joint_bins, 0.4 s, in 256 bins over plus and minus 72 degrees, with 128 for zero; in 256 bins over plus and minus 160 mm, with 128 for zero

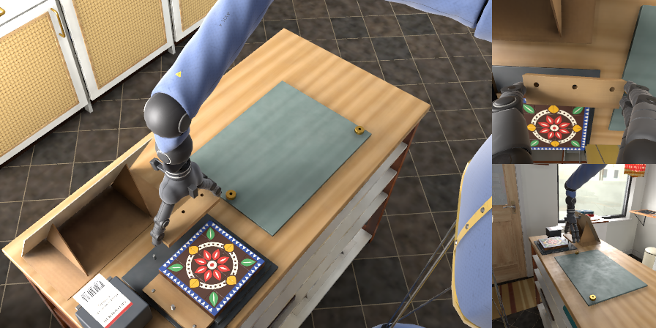R joints 91 17 -116 94 -66 -1 -81, 745 -13 86, 0 -2 -100, -39 -92 2, 152, tips 0 -96 174, 15 97 174, -15 97 175. Torso joints 870. Base. Camera 396 609 1189, 18 -58 -79, -95 -31 1

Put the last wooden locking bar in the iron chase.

126 121 129 120 128 129 126 255 128 128 128 128 129 128 128 127 128 128 128 128 128
